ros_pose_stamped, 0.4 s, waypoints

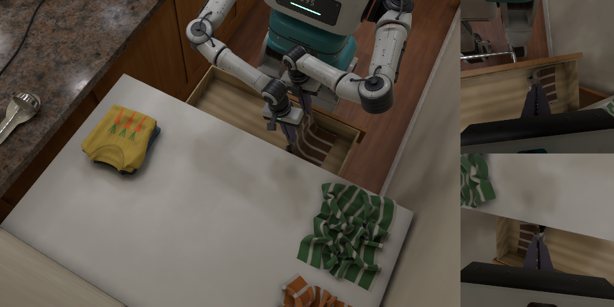R 391 117 835, -7 31 -95, 1 -95 -31, 4. L 260 116 836, -1 32 -95, 0 95 32, 3. Base. Camera 1093 274 2121, -38 -22 -90, -49 87 0
right_pose: {position: {x: 0.3912, y: 0.1172, z: 0.8353}, orientation: {x: -0.987, y: -0.011, z: 0.035, w: 0.159}}
right_gripper: {position: 0.0037}
left_pose: {position: {x: 0.2603, y: 0.1163, z: 0.8356}, orientation: {x: 0.002, y: -0.987, z: -0.160, w: 0.006}}
left_gripper: {position: 0.0031}
base: {forward: 0.0000, left: 0.0000, turn_left: 0.000}

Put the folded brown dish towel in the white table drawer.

right_pose: {position: {x: 0.3927, y: 0.0327, z: 0.7522}, orientation: {x: -0.991, y: -0.008, z: 0.034, w: 0.130}}
right_gripper: {position: 0.0000}
left_pose: {position: {x: 0.2607, y: 0.0310, z: 0.7520}, orientation: {x: 0.008, y: -0.991, z: -0.132, w: 0.009}}
left_gripper: {position: 0.0000}
base: {forward: -0.0002, left: 0.0000, turn_left: 0.000}
